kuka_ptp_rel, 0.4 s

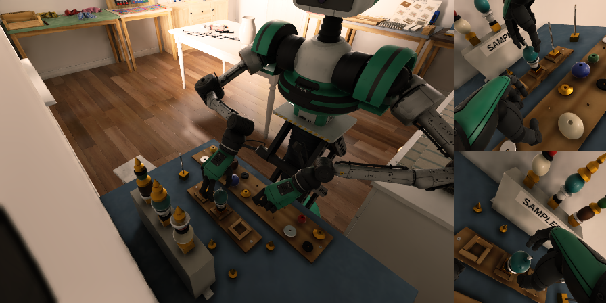R joints 63 24 -72 104 28 -87 70, 498 9 122, -1 2 -100, 100 2 -1, 57, tips 15 10 125, 24 82 126, 6 83 126, -10 40 65, -21 39 59. L joints 42 70 -67 130 42 -41 51, 379 118 73, -8 -27 -96, -92 38 -3, 30, tips 16 -16 107, 16 -78 107, 6 -44 74, -10 -40 66, -22 -39 59. Torso joints 294. Base. Camera 797 381 702, -50 -56 -66, -75 66 1

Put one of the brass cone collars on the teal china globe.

R: PTP_REL {A1 -1.64, A2 18.16, A3 7.28, A4 15.22, A5 11.86, A6 6.28, A7 -9.32}
R: GRIP(57.4)
L: PTP_REL {A1 -1.32, A2 -14.47, A3 -1.46, A4 -3.31, A5 -10.29, A6 -9.04, A7 5.78}
L: GRIP(30.1)
